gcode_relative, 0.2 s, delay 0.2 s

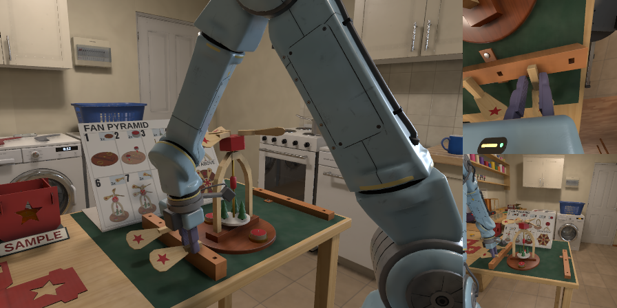R 437 89 908, 0 -17 -99, -100 -1 0, 20. Camera -37 407 1208, 74 -65 -19, -66 -75 1

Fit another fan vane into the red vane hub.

G91 G1 X0.0 Y0.0 Z0.0 A0.0 B0.0 C0.0 S6.9
